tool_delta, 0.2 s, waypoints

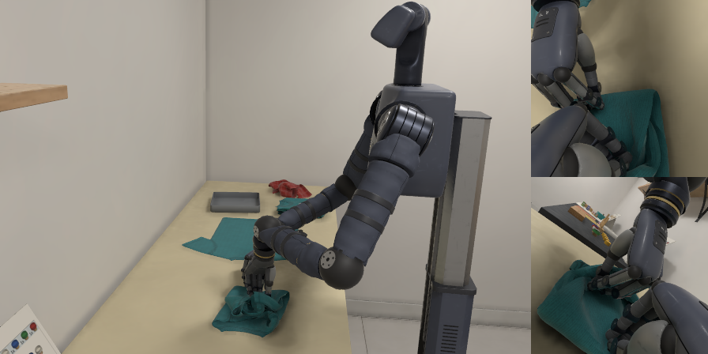R -1 696 1403, -15 88 -45, -29 -47 -83, 0, tips 14 42 124, 21 51 126, 4 49 125, -13 49 122, -28 51 109. L 23 685 1312, 10 93 -35, 26 -36 -90, 0, tips 13 -46 122, 20 -52 126, 2 -46 125, -12 -47 122, -28 -49 109. Base. Camera 726, 1 24 97, 100 -3 0

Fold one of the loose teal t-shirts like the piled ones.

R500499504t504528486i498482492m501492496r500498500l500498500 L499503502499500500501t505476488i499517492m502508495r500500500l500500500
